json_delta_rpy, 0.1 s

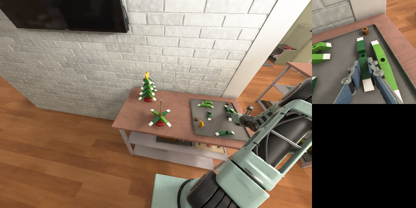R 615 -365 35, 77 -6 -63, -8 -100 0, 20. Base. Camera 0 147 688, 70 11 -71, 15 -99 0

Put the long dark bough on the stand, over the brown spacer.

{"arm": {"position": {"x": -1.4, "y": 2.8, "z": 11.0}, "grip": 0.00}}
